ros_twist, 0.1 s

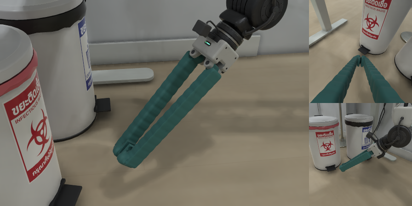R 690 735 115, 29 66 -69, 91 -41 0, 0. Camera 318 1101 621, 51 -63 -58, -78 -63 0

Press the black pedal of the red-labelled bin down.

twist: {linear: {x: 0.092, y: 0.195, z: -0.032}, angular: {x: 0.00, y: 0.00, z: 0.00}}
gripper: {position: 0.000}
